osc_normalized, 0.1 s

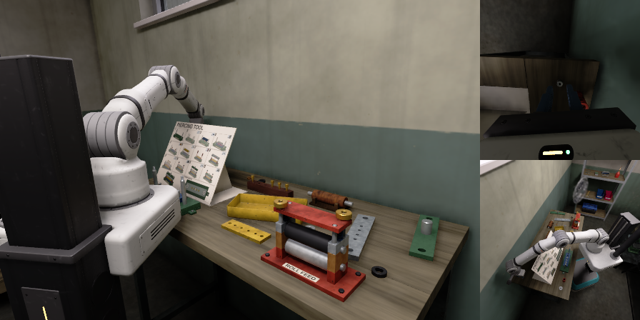R 781 42 57, -1 0 -100, 89 -46 0, 27. Base. Camera -573 -453 402, 95 20 -25, 20 -98 -5

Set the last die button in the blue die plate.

[0.000, 0.000, 0.000, 0.000, 0.000, 0.000, 0.52, 0.000, 0.000, 0.000]
